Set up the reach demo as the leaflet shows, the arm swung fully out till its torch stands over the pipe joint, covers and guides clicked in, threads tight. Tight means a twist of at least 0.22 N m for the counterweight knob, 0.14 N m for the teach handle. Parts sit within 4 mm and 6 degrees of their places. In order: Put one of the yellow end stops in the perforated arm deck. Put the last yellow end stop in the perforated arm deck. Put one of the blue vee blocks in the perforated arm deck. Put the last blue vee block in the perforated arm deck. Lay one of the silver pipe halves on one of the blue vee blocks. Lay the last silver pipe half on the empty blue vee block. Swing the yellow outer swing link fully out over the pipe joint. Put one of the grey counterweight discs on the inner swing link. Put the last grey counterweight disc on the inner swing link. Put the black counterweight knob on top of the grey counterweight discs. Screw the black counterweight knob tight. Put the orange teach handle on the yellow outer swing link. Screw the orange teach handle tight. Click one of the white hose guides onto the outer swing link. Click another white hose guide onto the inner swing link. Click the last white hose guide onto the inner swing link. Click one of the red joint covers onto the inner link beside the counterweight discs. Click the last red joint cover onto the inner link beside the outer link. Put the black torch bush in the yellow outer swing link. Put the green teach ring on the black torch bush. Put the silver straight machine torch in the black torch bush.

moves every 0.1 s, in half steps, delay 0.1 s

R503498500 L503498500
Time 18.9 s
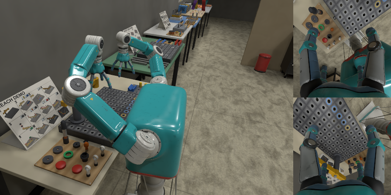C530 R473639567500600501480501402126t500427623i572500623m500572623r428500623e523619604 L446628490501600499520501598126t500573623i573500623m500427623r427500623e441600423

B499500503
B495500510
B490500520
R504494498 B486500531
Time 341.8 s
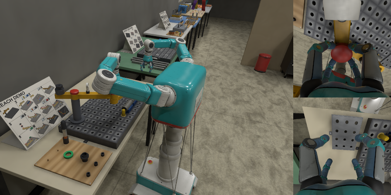C530 R515674667500600500415500448080t500453623i547500623m500547623r453500623e580625696 L461664542500600498420501560046t500528623i530500623m500469622r471500623e459612470

Li481498493r520498492
Li481498493r520498492
Lt500493498i490499497m500511497r510499497
Lt500501500i499500500m500501500r501500500
L500494500t500501500i501500500m500499500r499500500
Lt500502500i503500500m500497500r498500500
Lt500503500i504500500m500497500r497500500
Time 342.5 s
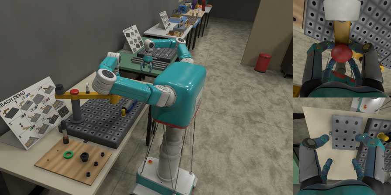C530 R515674667500600500415500448080t500453623i547500623m500547623r453500623e580625696 L461664542500600499420501560050t500530623i531500623m500467623r469500623e459612470

Lt500508500i506500500m500494500r494500500
hold
Lm500498500
hold
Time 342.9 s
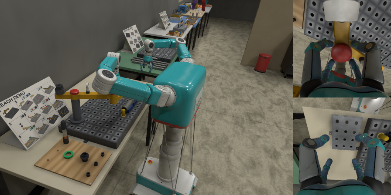C530 R515674667500600500415500448080t500453623i547500623m500547623r453500623e580625696 L460663542500600499420501560062t500537623i537500623m500462623r464500623e459612470

L503488500
L503468500
L500446497
L496426495500502500500e514470500
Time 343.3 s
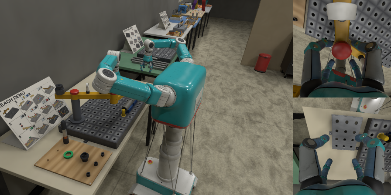C530 R515674667500600500415500448080t500453623i547500623m500547623r453500623e580625696 L460659542500600499420501560063t500538623i537500623m500462623r463500623e460611470

L486416488500504500500
L472410478500504500500
L457424464500506500500
L446448448500506500500
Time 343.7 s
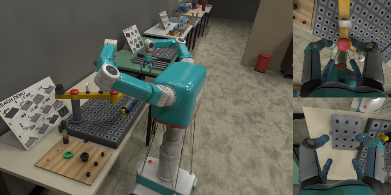C530 R515674667500600500415500448080t500453623i547500623m500547623r453500623e580625696 L456642539500600499421501562063t500538623i537500623m500462623r463500623e463605469

L441480434500506500500
L439508423500506500500
L443530418499506502500
L451546417500506503500
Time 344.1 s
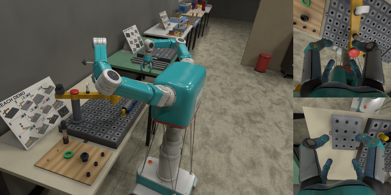C530 R515674667500600500415500448080t500453623i547500623m500547623r453500623e580625696 L443640524501600499424501566063t500538623i537500623m500462623r463500623e466608461

L460556421502506501500
L466560420500506500500e531522446
L469564422499506502500
L475568424499506502500
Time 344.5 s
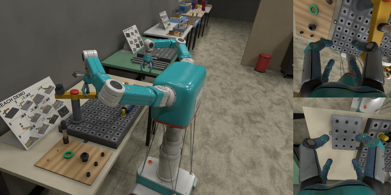C530 R515674667500600500415500448080t500453623i547500623m500547623r453500623e580625696 L434653507500600500428500569063t500538623i537500623m500462623r463500623e471614448

L481572423500506500500
L484572422500506500500
L485572424500506500500
L490572424500506500500
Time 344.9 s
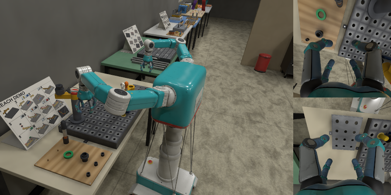C530 R515674667500600500415500448080t500453623i547500623m500547623r453500623e580625696 L430669490500600500431500572063t500538623i537500623m500462623r463500623e479618439

L494572422499506502500
L498572423500506503500
L504570425500506500500
L507568427500506500500
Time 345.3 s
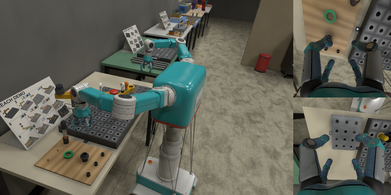C530 R515674667500600500415500448080t500453623i547500623m500547623r453500623e580625696 L428686474500600500434500575063t500538623i537500623m500462623r463500623e486620432

L510560434500506500500
L512550442500506500500
L513538453
L513528468499502502500
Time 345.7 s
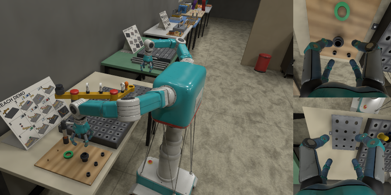C530 R515674667500600500415500448080t500453623i547500623m500547623r453500623e580625696 L431699461500600500438500578063t500538623i537500623m500462623r463500623e491621429

L509516480
L504504491500502500500
L501498498
hold
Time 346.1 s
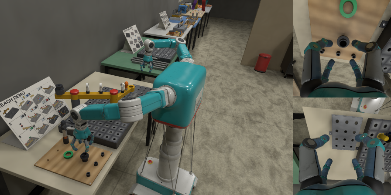C530 R515674667500600500415500448080t500453623i547500623m500547623r453500623e580625696 L432702457500600500438500579063t500538623i537500623m500462623r463500623e493621428

hold
L503516502t500495500i495500500m500505500r505500500
L505538503502498501500
L506552502t500494500i495500500m500505500r505500500
L504554501t500494500i495500500m500505500r505500500
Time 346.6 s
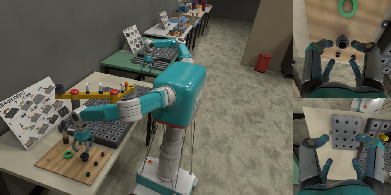C530 R515674667500600500415500448080t500453623i547500623m500547623r453500623e580625696 L432707457500600500438500579056t500535623i535500623m500465623r465500623e492622429

L502546501i495500500m500505500r505500500
L500530500t500496499i494500499m500505499r506500499
L500514500t500499500i498500500m500502500r502500500
hold
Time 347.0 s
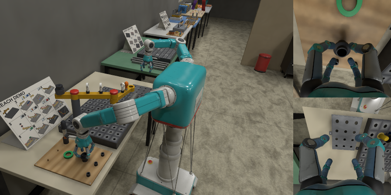C530 R515674667500600500415500448080t500453623i547500623m500547623r453500623e580625696 L433717458500600500438500578045t500529623i529500623m500471623r471500623e488624430

hold
L503496500
Lt500495500i496500500m500504500r504500500
L501496498t500494500i495500500r505500500
L501494498t500494500i495500500m500505500r505500500
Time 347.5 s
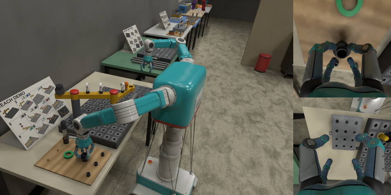C530 R515674667500600500415500448080t500453623i547500623m500547623r453500623e580625696 L433717458500600500438499578040t500526623i527500623m500473623r473500623e488625430

Lt500494500i495500500m500505500r505500500
L501496498t500494500i495500500m500505500r505500500
Lt500494500i495500500m500505500r505500500
Lt500494500i495500500m500505500r505500500
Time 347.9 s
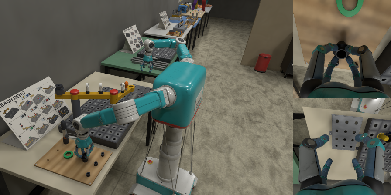C530 R515674667500600500415500448080t500453623i547500623m500547623r453500623e580625696 L433717457500600500438499578028t500519624i521500623m500478623r479500623e488625430

Lt500500499i499500500m500500499r505500500
Lt500495498i495500498m500505498r504500498
Lt500490495i487500494m500513494r511500494
Lt500486493i481500491m500519492r517500491
Lt500489495i485500493m500515494r513500494
